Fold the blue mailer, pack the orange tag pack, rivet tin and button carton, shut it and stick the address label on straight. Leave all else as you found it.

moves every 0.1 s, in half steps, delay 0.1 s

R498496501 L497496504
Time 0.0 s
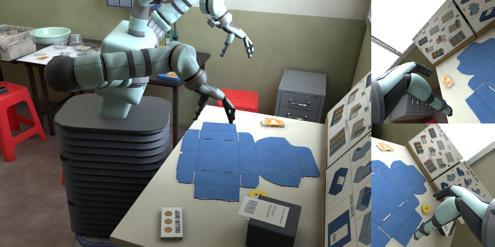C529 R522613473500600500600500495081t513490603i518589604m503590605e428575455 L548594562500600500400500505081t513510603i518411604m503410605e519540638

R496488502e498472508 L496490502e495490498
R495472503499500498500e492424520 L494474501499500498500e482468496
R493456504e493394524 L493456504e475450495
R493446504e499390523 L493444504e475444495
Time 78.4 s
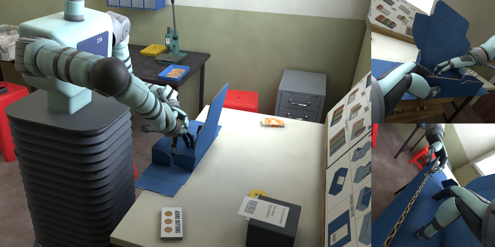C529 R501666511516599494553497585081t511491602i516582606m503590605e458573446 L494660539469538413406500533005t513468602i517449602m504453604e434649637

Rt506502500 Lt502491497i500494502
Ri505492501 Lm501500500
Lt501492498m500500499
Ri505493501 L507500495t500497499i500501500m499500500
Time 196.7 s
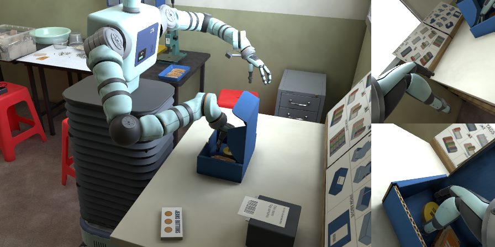C529 R544665515500600500600500499079t513494604i518585605m503584605e460622471 L581636606516597481437524574077t512506604i517419607m503415605e526595697

hold
hold
R498494501
R498490501
R499472498
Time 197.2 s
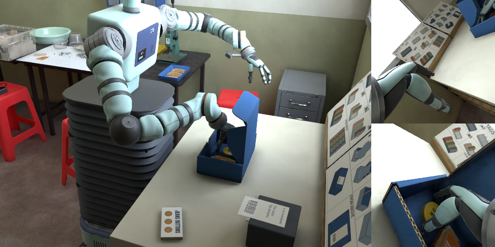C529 R544664515500600500600500499079t513493604i518585606m503585605e460622471 L581636606516597481437524574077t512506604i517419607m503415605e526595697

R499444498
R494420502
R483406506
R463418492
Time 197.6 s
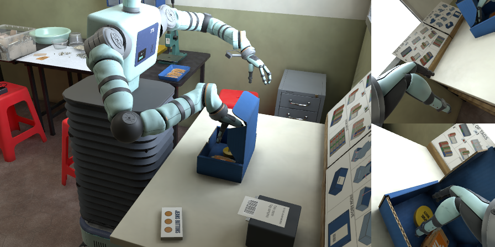C529 R542648515500600500600500499079t513494604i518585606m503585605e462615467 L581636606516597481437524574077t512506604i517419607m503415605e526595697

R443446465498500501500
R432472439496500501500
R430488423496500501500
R434496415496500501500e398452470
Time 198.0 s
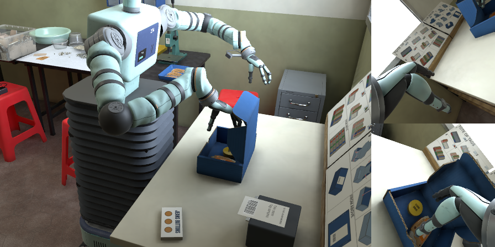C529 R529641503501600498600499499079t513494604i518585606m503585605e447604458 L581636606516597481437524574077t512506604i517419607m503415605e526595697

R435498412496498501500
R438498414496498501500
R442498412494500500500
R447498408490500501500
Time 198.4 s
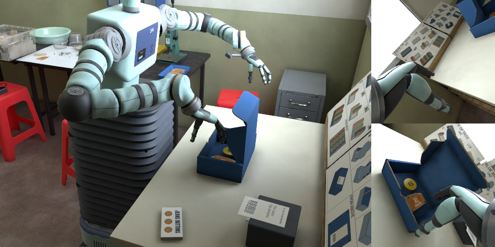C529 R517641486501600495600499500079t513494604i518585606m503585605e425588455 L581636606516597481437524574077t512506604i517419607m503415605e526595697

R454498404488500502500
R460498404487500500500
R464498403485498499500
R464498403483498500500
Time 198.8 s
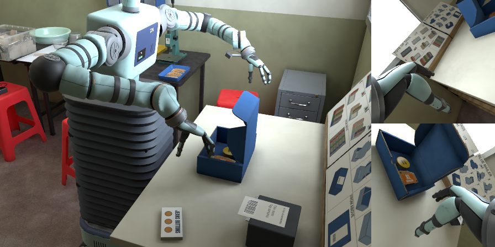C529 R508641464501599486600500500079t513494604i518585606m503585605e417567457 L581636605516597481437524574077t512506604i517419607m503415605e526595697

R464498403483498500500
R464498404481498500500
R464498404481498500500
R466510410481498500500
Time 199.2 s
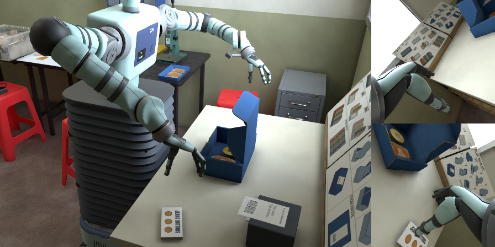C529 R500641439501596472600500503079t513494604i518585606m503585605e422550462 L581636606516597481437524574077t512506604i517419607m503415605e526595697

R470530420483498500500 L498496501
R478544442487500500500
R486550473
R497540497
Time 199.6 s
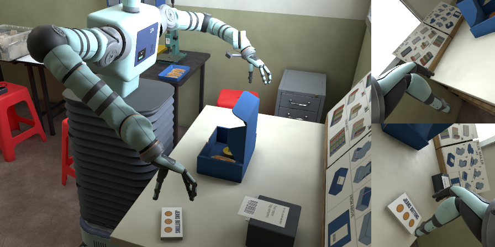C529 R495651426501593463600500504079t513493604i518585606m503585605e415566458 L581636605516597481437524574077t512506604i517419607m503415605e526595697

R501518504
hold
hold
hold
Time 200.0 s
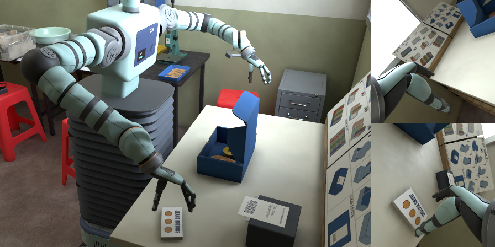C529 R495653426501593463600500504079t513494604i518585606m503585605e413571458 L581636605516597482437524574077t512506604i517419607m503415605e526595697

R497496503
R497498503
R499512504
R500528506
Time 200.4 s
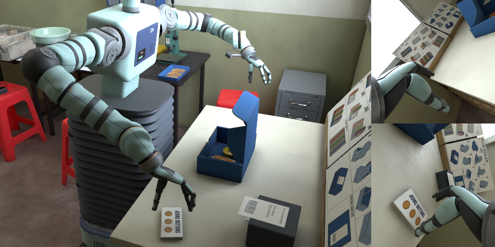C529 R495654426501593463600500504079t513494604i518585606m503585605e413573458 L581636605516597482437524574077t512506604i517419607m503415605e526595697

R500536506
R499538504
R499534504
R499526503
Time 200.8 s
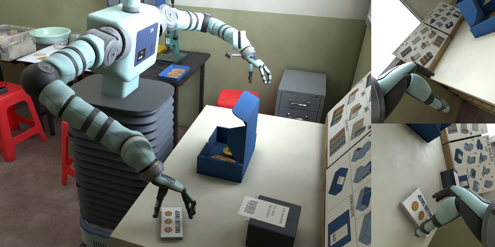C529 R495663427501593463600500504079t513494604i518585606m503585605e412584458 L581636605516597482437524574077t512506604i517419607m503415605e526595697

R499514503
hold
hold
hold
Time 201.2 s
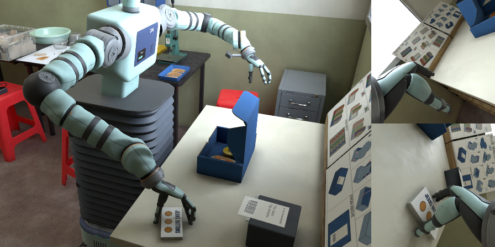C529 R496666427501593463600500504079t513494604i518585606m503585605e412586458 L581636605516597482437524574077t512506604i517419607m503415605e526595697

hold
hold
R499496503i499500499
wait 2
Ri500501500
hold
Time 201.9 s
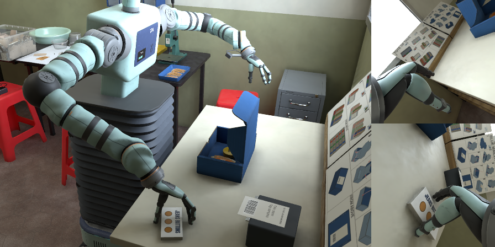C529 R496666427501593463600500504077t513494605i517584605m503584605e411586458 L581636605516597481437524574077t512506604i517419607m503415605e526595697

Rt500503500i501495500m500497500
Rt500508500i501489500m500491500
Rt500512500i500488500m500488500
Rt500511500i500487500m500488500
Rt500511499i500494500m500493500
Rt500504500i500494500m500495500
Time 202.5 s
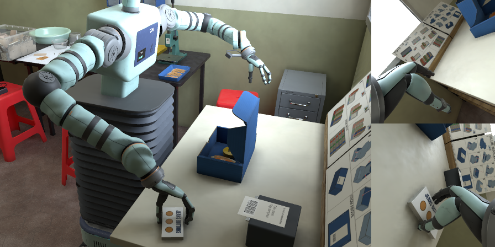C529 R496665427501593463600500504052t513506605i517571605m503571605e411586458 L581636606516597481437524574077t512506604i517419607m503415605e526595697

Rt500501500i500498500m500499500
Rt500506500i500494500m500497500
Rt500513500i500491500m500496500
Rt500515499i500490499m500496499
R498496501i500490499m500495499
R498484501
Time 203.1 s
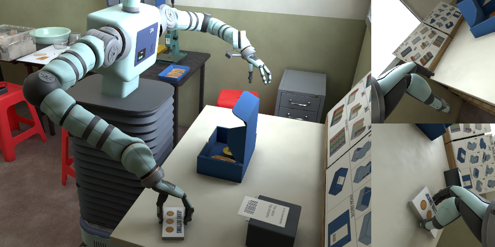C529 R496665427501593463600500504050t513507605i517570605m503570605e411586458 L581636606516597481437524574077t512506604i517419607m503415605e526595697

R500468500
R500450500
R498440501
R497446503
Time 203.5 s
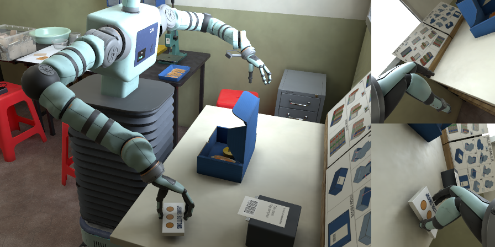C529 R496658427501593463600500504050t513507605i518570605m503570605e412575458 L581636605516597482437524574077t512506604i517419607m503415605e526595697

R499456503
R499474503
hold
hold
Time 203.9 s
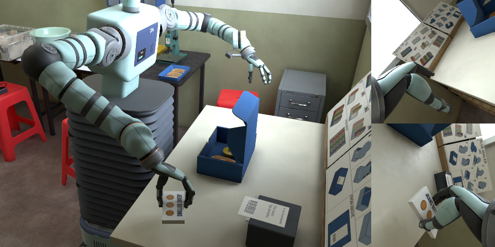C529 R496651427501593463600500504050t512507605i518570605m503570605e414568458 L581636605516597481437524574077t512506604i517419607m503415605e526595697

hold
hold
Re494514500
Re485524501
R498486501e490512501
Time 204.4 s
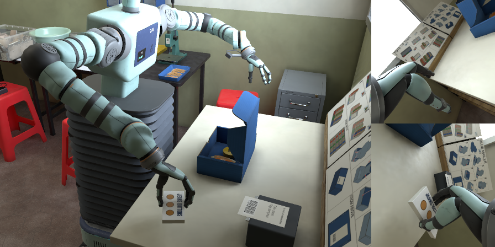C529 R496651427501593463600500504050t512507605i518570605m503570605e413570458 L581636605516597482437524574077t512506604i517419607m503415605e526595697

R498462501e504466505
R505448509499492498500e513444508
R524462526500478500500e529454503
R537478532498470501500e517504494
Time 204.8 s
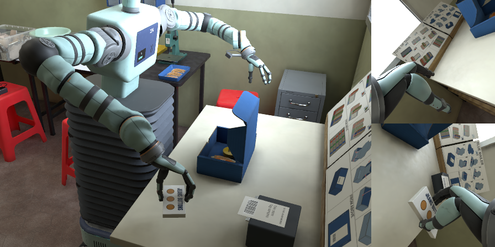C529 R499644430504593463599500512050t512507605i518570605m503570605e415562459 L581636606516597481437524574077t512506604i517419607m503415605e526595697

R543488532498466501500
R543498538502462499500
R542500540502460499500
R540500541500462500500
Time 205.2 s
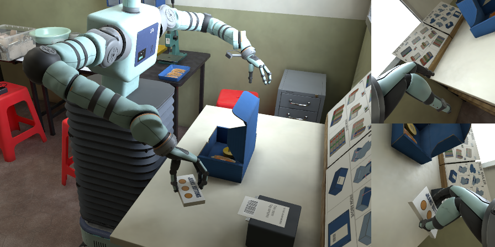C529 R507643436513593465594500535050t512507605i518570605m503570605e415577457 L581636605516597482437524574077t512506604i517419607m503415605e526595697

R536496547499462498500t502514499
R527496554499462498500
R521494559500464500500
R512494564500464500500
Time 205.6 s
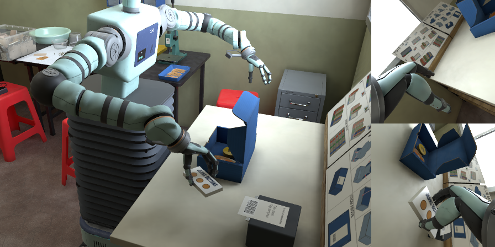C529 R515643447523593470580500561050t513507605i518570605m503570605e419586456 L581636605516597482437524574077t512506604i517419607m503415605e526595697

R502494573502464499500
R496492580502462499500
R495490582500462500500
R498492585500464500500
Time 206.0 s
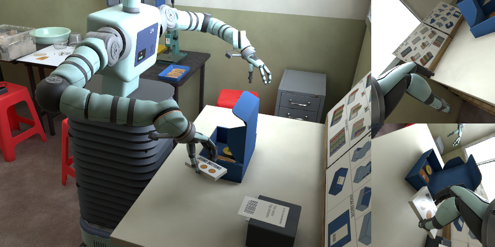C529 R517642463530593478559500581050t514507605i518570605m503570605e420589456 L581636605516597482437524574077t512506604i517419607m503415605e526595697

R506494591502466499500
R520494595502470499500
R541496592501480502500t500514499
R557502584501490502500
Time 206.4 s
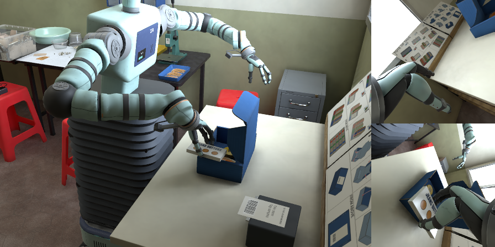C529 R520641484535593485538500592050t514507605i518570605m503570605e430596456 L581636606516597482437524574077t512506604i517419607m503415605e526595697

R568510574502496499500
R568524555
R549552525
R529570503
